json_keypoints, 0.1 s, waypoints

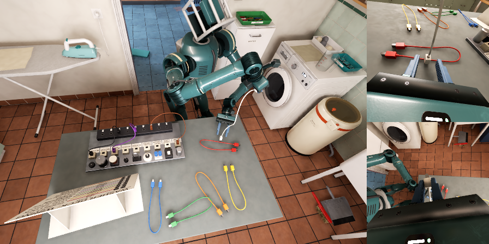R 488 -115 420, 17 55 -82, 95 -31 -1, 17. L 452 -183 43, 47 -76 -45, -86 -51 -2, 42. Base. Camera 651 -783 968, -38 43 -82, 69 72 6
{"right": {"points": [467.8, -181.0, 517.8, 470.6, -109.3, 419.9, 505.8, -120.7, 419.5]}, "left": {"points": [395.4, -91.5, 96.7, 425.0, -198.9, 42.4, 478.1, -167.0, 43.7]}, "base": [0.0, 0.0, 0.000]}

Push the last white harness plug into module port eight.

{"right": {"points": [467.4, -181.6, 518.2, 478.4, -112.5, 420.1, 497.4, -118.8, 419.9]}, "left": {"points": [402.6, -104.1, 88.5, 432.5, -211.4, 34.3, 485.5, -179.5, 35.7]}, "base": [0.0, -0.1, 0.000]}
